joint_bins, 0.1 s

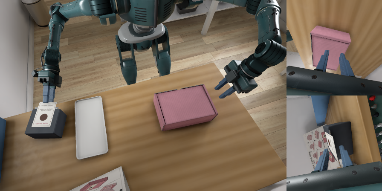R joints 120 139 -128 124 36 -20 -64, 347 -556 81, 91 -27 -32, -31 6 -95, 30. L joints 103 30 -98 68 118 -83 -58, 564 131 166, -4 -33 -94, 100 -9 -1, 30. Torso joints 369. Base. Camera 796 -254 724, -48 14 -87, 29 96 -1

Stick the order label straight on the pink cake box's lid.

128 128 128 128 128 128 128 1 128 128 128 128 128 128 128 69 128 128 128 128
